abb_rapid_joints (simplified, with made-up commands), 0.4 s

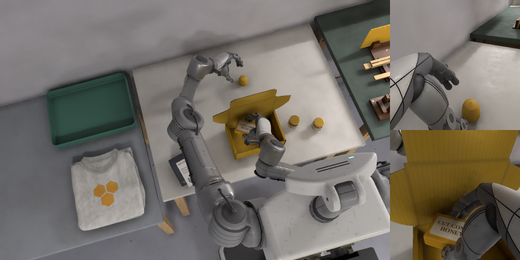R joints 11 6 -59 115 -34 -91 100, 493 31 114, 36 39 -85, 82 -57 9, 52, tips 13 15 134, 26 83 135, 7 83 136, -11 46 60. L joints 73 22 -112 36 6 38 120, 768 -7 93, -26 -43 -86, -76 64 -9, 65, tips 12 -10 134, 25 -91 136, 7 -92 135, -11 -43 71. Torso joints 823. Base. Camera -36 299 1561, 37 -4 -93, -26 -96 -6
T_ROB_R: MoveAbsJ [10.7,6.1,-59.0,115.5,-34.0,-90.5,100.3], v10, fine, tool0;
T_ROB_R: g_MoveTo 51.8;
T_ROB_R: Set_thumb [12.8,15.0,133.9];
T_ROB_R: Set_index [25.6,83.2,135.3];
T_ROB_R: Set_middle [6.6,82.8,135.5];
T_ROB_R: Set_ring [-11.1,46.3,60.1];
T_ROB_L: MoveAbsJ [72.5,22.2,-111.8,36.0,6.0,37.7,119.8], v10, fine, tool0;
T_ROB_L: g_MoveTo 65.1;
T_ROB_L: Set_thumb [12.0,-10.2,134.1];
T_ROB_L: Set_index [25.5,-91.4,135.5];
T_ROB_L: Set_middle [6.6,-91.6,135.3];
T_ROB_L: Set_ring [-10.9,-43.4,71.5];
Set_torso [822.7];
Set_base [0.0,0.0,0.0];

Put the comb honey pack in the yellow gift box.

T_ROB_R: MoveAbsJ [9.9,6.4,-59.1,113.9,-34.6,-88.8,101.7], v20, fine, tool0;
T_ROB_R: g_MoveTo 37.2;
T_ROB_R: Set_thumb [12.8,28.2,132.1];
T_ROB_R: Set_index [25.1,78.1,134.8];
T_ROB_R: Set_middle [6.6,76.2,134.0];
T_ROB_R: Set_ring [-11.1,45.8,60.4];
T_ROB_L: g_MoveTo 65.3;
T_ROB_L: Set_thumb [12.2,-10.1,134.0];
T_ROB_L: Set_index [25.5,-91.9,135.4];
T_ROB_L: Set_middle [7.3,-91.6,135.3];
T_ROB_L: Set_ring [-11.2,-43.4,71.7];
Set_base [-0.1,0.0,0.0];
